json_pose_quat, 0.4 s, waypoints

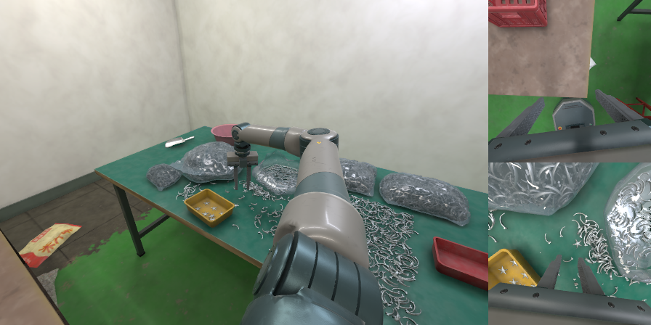R 406 -822 55, 0 1 -100, -88 -47 -1, 41. L 616 -32 281, 0 0 -100, 0 -100 0, 128. Camera 90 -88 609, 34 -81 -47, -92 -39 0
{"right": {"position": [0.406, -0.822, 0.055], "rotation": [0.003, -0.857, 0.515, 0.000], "gripper": 0.041}, "left": {"position": [0.616, -0.032, 0.281], "rotation": [0.001, -1.000, -0.001, 0.001], "gripper": 0.128}}

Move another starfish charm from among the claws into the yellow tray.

{"right": {"position": [0.398, -0.844, 0.031], "rotation": [0.001, -0.852, 0.524, -0.001]}, "left": {"position": [0.616, -0.032, 0.280]}}
